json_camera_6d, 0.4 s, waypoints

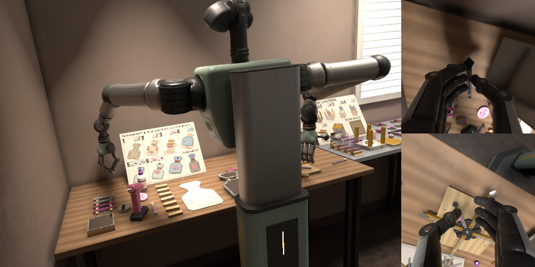R 533 121 1398, 10 96 24, -64 25 -73, 25, tips 0 -22 145, 23 20 147, 0 20 146, -23 20 147. L -478 185 1504, 11 96 25, 88 -20 42, 4, tips 0 13 144, 23 -11 146, 0 -8 146, -23 -6 146. Base. Camera 605, -10 -96 -25
{"right": {"position": [0.533, 0.121, 1.398], "rotation": [0.762, 0.083, -0.642, -0.639, 0.251, -0.727], "gripper": 0.025, "thumb": [0.000, -0.022, 0.145], "index": [0.023, 0.020, 0.147], "middle": [0.000, 0.020, 0.146], "ring": [-0.023, 0.020, 0.147]}, "left": {"position": [-0.478, 0.185, 1.504], "rotation": [-0.457, -0.172, 0.873, 0.883, -0.204, 0.422], "gripper": 0.004, "thumb": [0.000, 0.013, 0.144], "index": [0.023, -0.011, 0.146], "middle": [0.000, -0.008, 0.146], "ring": [-0.023, -0.006, 0.146]}, "base": [0.000, 0.000, 0.000]}

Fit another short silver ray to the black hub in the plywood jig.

{"right": {"position": [0.534, 0.122, 1.397], "rotation": [0.762, 0.084, -0.642, -0.639, 0.251, -0.727], "gripper": 0.024, "thumb": [0.000, -0.022, 0.145], "index": [0.023, 0.020, 0.147], "middle": [0.000, 0.020, 0.146], "ring": [-0.023, 0.020, 0.147]}, "left": {"position": [-0.484, 0.132, 1.452], "rotation": [-0.477, -0.168, 0.863, 0.873, -0.206, 0.442], "gripper": 0.000, "thumb": [0.000, -0.011, 0.131], "index": [0.023, 0.001, 0.141], "middle": [0.000, 0.004, 0.141], "ring": [-0.023, 0.007, 0.140]}, "base": [0.000, 0.000, 0.000]}
